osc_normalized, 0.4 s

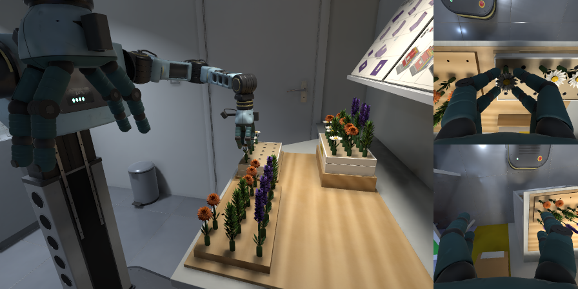R 438 -251 346, 0 0 -100, 0 100 0, 112, tips 19 -66 131, 19 66 131, -19 66 131, -19 -66 131. L 434 347 140, 0 0 -100, -9 100 0, 19, tips 19 19 130, 19 -16 131, -19 -16 131, -19 19 131. Base. Camera 685 -422 413, -41 85 -32, 91 42 -6

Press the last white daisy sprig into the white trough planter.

[0.000, 0.000, 0.000, 0.000, 0.000, 0.000, -1.00, 0.000, 0.000, 0.000, 0.000, 0.000, 0.000, 0.000, 0.000, 0.000, 0.000, 0.000, 0.000, -0.005, -0.002, -0.061, 0.000, 0.000, 0.000, 0.94, 0.000, 0.000, 0.000, 0.000, 0.000, 0.000, 0.000, 0.000, 0.000, 0.000, 0.000, 0.000, 0.000, 0.000, 0.000]
